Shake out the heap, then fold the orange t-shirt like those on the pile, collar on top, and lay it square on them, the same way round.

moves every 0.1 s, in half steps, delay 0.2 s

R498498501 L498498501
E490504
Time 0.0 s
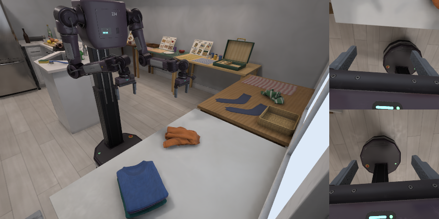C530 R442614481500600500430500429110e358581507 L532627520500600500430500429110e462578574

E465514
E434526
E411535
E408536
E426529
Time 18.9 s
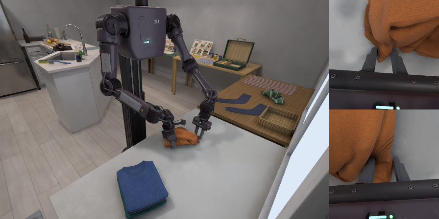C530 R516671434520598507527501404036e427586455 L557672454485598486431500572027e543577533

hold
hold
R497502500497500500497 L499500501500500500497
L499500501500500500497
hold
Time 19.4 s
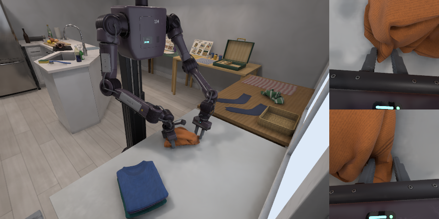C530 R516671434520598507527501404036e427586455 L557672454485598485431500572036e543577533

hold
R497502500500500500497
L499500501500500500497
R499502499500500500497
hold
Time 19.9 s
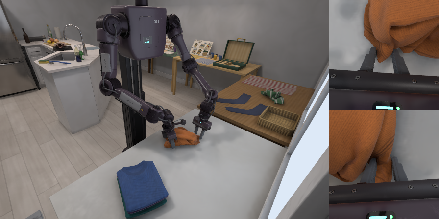C530 R516671434520598506527500404031e427586455 L557672454485598485431500572033e543577533

R499502501500500500497
L499500501500500500497
R497502500499502499497
L499500501500500500497
R497502500499500501497
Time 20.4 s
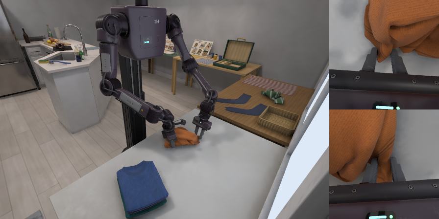C530 R516671434520598507527501404025e427586455 L557672454485598485431500572028e543577533

L499500501500500500497
R499502499500500500497
L499500501500500500497
R497502500499500499497
L499500501500500500497
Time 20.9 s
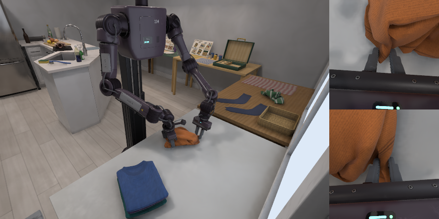C530 R516671434520598506527501404018e427586455 L557672454485598485431500572023e543577533

R497502500500500500497
L497500503500502500497
R497502500499500501497
L499500501500500500497
R497502500500500500497
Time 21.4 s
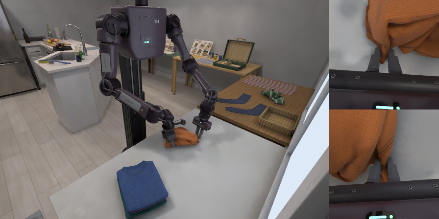C530 R516671434520598506527500404012e427586455 L557672454485598485431500572015e543577533

L499500501500500500497
R499502501
L499500501500500500497
hold
hold
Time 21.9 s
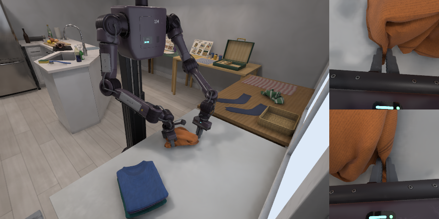C530 R516671433520598506527500404007e427586455 L557672454485598485431500573008e543577533

hold
hold
L499500501500500500490
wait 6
R499498499 L499498501
R503484494497496497500 L500482500497498497500
R507466490494492494500 L504462499494496494500
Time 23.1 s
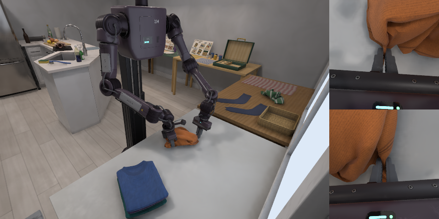C530 R516671434520598506527500404007e427586455 L557672454485598486431500573004e543577533

R507456490493490496500 L506452500493496493500
R510452490493490496500 L508448500490498493500
R513448487493490493500 L510446499490498493500
R513446485493490493500 L509446497490496493500
R513444485492490494500 L510444496490496490500
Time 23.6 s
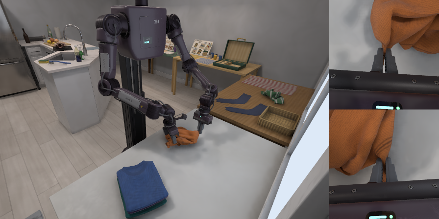C530 R518661431524597503535494406006e426586454 L559661454491597479430509571004e544579541

R514442486490488493500 L511442497490496490500
R516440485489488491500 L511438497487496490500
R517438483487488490500 L511436497489498489500
R519436482485488490500 L516434496487498487500
R520434480480490488500 L516436496485496484500
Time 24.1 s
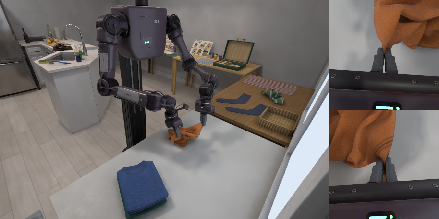C530 R523645426531595496543482412006e425585452 L562645452501595469429522566004e545580550

R520434480479490487500 L517436497485496481500e502498531
R520432480479488487500 L518432496485498481500
R520432480479488487500 L518430496485498484500
R521430479476490487500 L520430495485498484500
R521430479476490487500 L520430495485498481500
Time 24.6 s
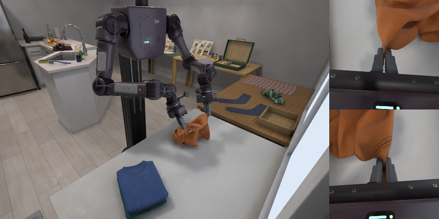C530 R528628420542590484549463421006e422583446 L567628451515589458432540561004e546579558

R520430480478488486500 L518430496485498481500
R519428482478488486500 L517428495483496483500
R517426483479490487500 L516428493483496483500
R516426485480494486500 L513428493483498483500
R514428486485500484500 L513428493485498484500
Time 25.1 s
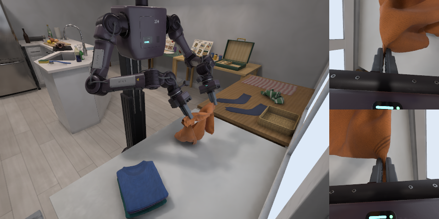C530 R534607414556577469551439439006e418578437 L573607449531577445439561551004e551575565

R514430486487502484500 L513428493486498486500
R514430486487502484500 L511428492485500487500
R514430489487502484500 L510432493485500487500
R511432492489500486500 L510432493485498487500
R511432492487500487500 L509432494487498487500
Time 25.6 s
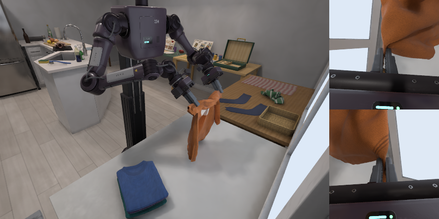C530 R539587409566563459541425449006e417573430 L577587447542563435448575540004e556571569

R511436492487502487500 L509434494487498487500
R510438493489502486500 L509438494486498489500
R509440494489502486500 L509440494486500489500
R506442494490502487500 L506442494487500490500
R506444494489500489500 L504444496489498489500
